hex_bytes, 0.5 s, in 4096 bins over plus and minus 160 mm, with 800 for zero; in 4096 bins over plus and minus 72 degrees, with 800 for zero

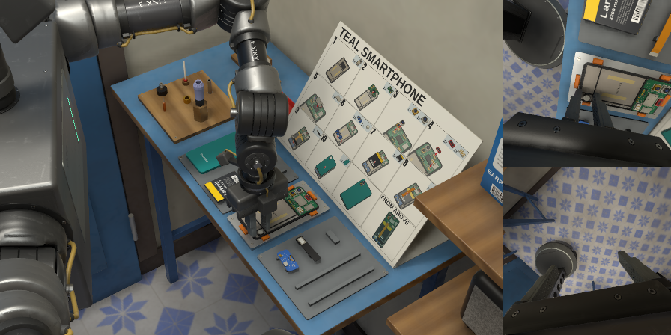R 58 881 295, 0 100 0, 19 0 -98, 110. L 3 1093 900, 2 100 -4, 85 0 53, 20. Base. Camera 1939, -1 72 70, 100 1 0

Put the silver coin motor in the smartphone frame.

8008008008008008000007F5802780800800800BA8800800800
